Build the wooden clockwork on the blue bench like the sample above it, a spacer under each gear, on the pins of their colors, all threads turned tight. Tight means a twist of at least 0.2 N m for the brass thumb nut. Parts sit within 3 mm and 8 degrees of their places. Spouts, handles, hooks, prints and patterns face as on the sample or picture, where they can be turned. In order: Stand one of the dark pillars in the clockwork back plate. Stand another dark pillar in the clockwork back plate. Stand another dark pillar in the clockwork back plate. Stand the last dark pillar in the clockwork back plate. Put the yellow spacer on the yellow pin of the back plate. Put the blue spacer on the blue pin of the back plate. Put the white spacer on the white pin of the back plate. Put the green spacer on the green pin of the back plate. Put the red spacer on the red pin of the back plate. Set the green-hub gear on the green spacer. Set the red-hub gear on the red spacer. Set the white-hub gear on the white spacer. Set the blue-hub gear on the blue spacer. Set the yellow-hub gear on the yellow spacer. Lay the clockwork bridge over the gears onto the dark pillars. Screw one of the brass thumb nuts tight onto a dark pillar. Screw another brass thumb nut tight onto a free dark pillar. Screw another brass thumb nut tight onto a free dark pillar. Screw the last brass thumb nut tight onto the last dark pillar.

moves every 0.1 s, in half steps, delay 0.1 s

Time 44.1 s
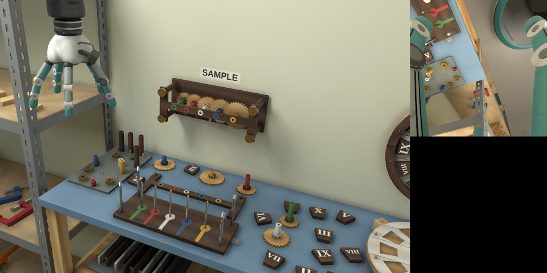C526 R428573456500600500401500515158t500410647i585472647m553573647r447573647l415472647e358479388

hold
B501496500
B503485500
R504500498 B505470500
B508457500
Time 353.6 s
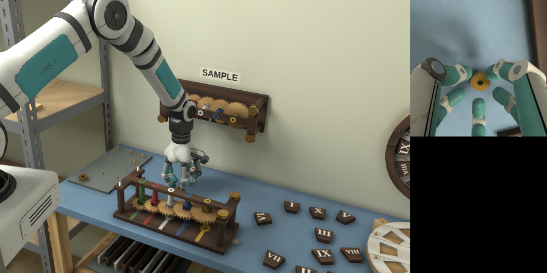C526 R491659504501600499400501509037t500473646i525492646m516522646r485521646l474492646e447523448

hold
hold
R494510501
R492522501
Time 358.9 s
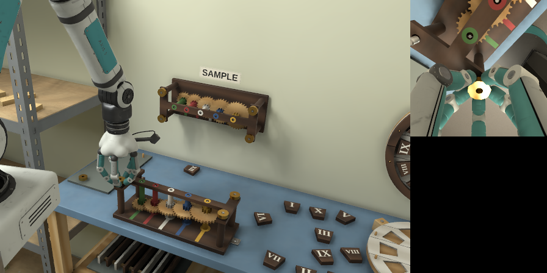C526 R449637470500600500437500422023t500481646i518494646m511516646r489516646l483495646e421489422

hold
R501498498
hold
hold
hold
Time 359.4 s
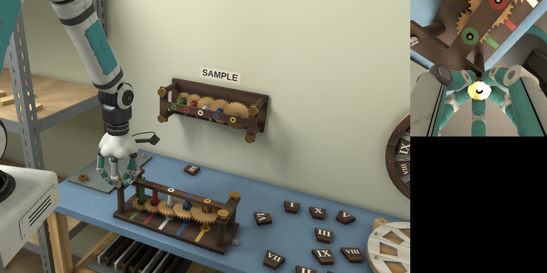C526 R449637470500600500437500422023t500481646i518495646m511516646r489516646l483495646e421489423

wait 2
R501500498500544500500
R501500498500588500500
R501500498500602500500
R501500498500604500500
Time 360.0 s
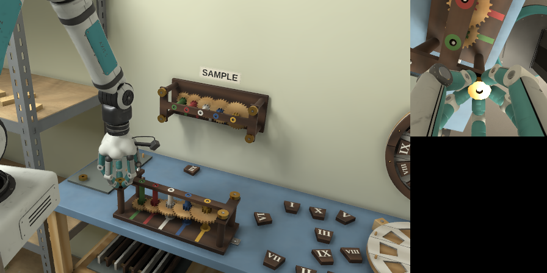C526 R449637470500600500410500455023t500481646i518494646m512516646r489516646l483495646e421489423

R501500498500604500500
R500500497500604500500
R500500497500604500500
R498500499500604500500
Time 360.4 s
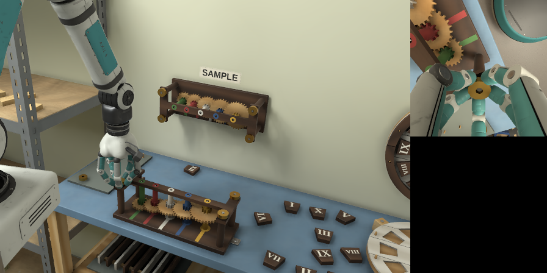C526 R449638470500600500406500533023t500481646i518494646m512515646r489516646l483495646e421489423

R498500499500604500500
R500500500500604500500
R500500500500604500500
R500500500502604501500
